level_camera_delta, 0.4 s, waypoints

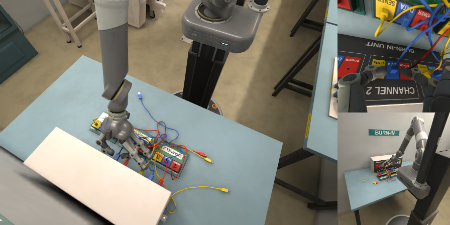R -194 712 199, -11 82 -56, 96 -5 -27, 28, tips 0 -27 158, 30 123 158, 0 25 160, -30 124 158. Base. Camera 839, 1 87 49, 100 -1 0

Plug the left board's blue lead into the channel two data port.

R502500505496503498498t500500500i500501499m500498500r500501500 B500500500
